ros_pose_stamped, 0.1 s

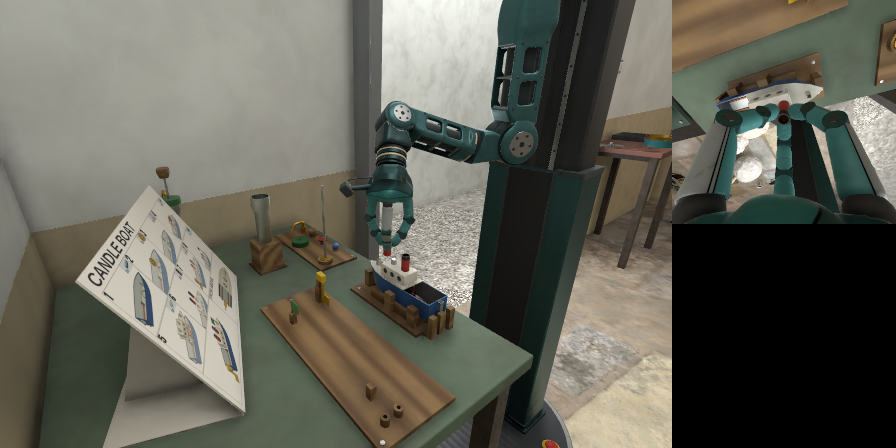R 353 -57 150, 1 0 -100, -74 -68 -1, 12, tips 0 -16 152, 13 7 152, -11 7 152. Base. Camera 811 435 460, -52 -77 -38, -82 57 -3
pose: {position: {x: 0.3527, y: -0.0572, z: 0.1502}, orientation: {x: -0.916, y: 0.402, z: -0.006, w: 0.004}}
gripper: {position: 0.0123}
thumb: {thumb_x: 0.0000, thumb_y: -0.0156, thumb_z: 0.1519}
index: {index_x: 0.0126, index_y: 0.0073, index_z: 0.1521}
middle: {middle_x: -0.0115, middle_y: 0.0066, middle_z: 0.1524}
base: {forward: 0.0000, left: 0.0000, turn_left: 0.000}

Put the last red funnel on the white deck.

pose: {position: {x: 0.3422, y: -0.0507, z: 0.1502}, orientation: {x: -0.920, y: 0.391, z: 0.000, w: 0.003}}
gripper: {position: 0.0000}
thumb: {thumb_x: 0.0000, thumb_y: -0.0104, thumb_z: 0.1497}
index: {index_x: 0.0054, index_y: 0.0032, index_z: 0.1479}
middle: {middle_x: -0.0044, middle_y: 0.0026, middle_z: 0.1489}
base: {forward: -0.0002, left: 0.0000, turn_left: 0.000}
